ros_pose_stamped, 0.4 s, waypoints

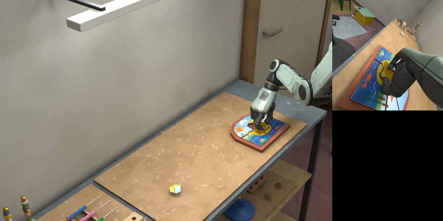R 495 -218 40, 0 0 -100, 2 100 0, 18, tips 23 30 129, 23 80 131, 8 54 76, -14 51 67. Base. Camera -359 1302 1227, 58 -61 -54, -74 -68 -2
pose: {position: {x: 0.4950, y: -0.2180, z: 0.0396}, orientation: {x: 0.012, y: 1.000, z: 0.001, w: 0.000}}
gripper: {position: 0.0177}
thumb: {thumb_x: 0.0226, thumb_y: 0.0303, thumb_z: 0.1292}
index: {index_x: 0.0229, index_y: 0.0800, index_z: 0.1310}
middle: {middle_x: 0.0083, middle_y: 0.0542, middle_z: 0.0762}
ring: {ring_x: -0.0138, ring_y: 0.0514, ring_z: 0.0674}
base: {forward: 0.0000, left: 0.0000, turn_left: 0.000}

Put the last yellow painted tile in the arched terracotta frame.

pose: {position: {x: 0.4935, y: -0.2198, z: 0.0310}, orientation: {x: 0.012, y: 1.000, z: 0.001, w: 0.000}}
gripper: {position: 0.0022}
thumb: {thumb_x: 0.0224, thumb_y: 0.0351, thumb_z: 0.1268}
index: {index_x: 0.0241, index_y: 0.0725, index_z: 0.1278}
middle: {middle_x: 0.0083, middle_y: 0.0543, middle_z: 0.0762}
ring: {ring_x: -0.0138, ring_y: 0.0514, ring_z: 0.0673}
